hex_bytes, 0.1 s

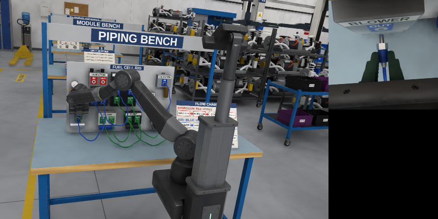R -462 635 1648, -13 92 38, 94 0 34, 15. Base. Camera 753, 3 30 95, 99 -11 0

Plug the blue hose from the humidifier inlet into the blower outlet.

82080080F800800800FF8800800800
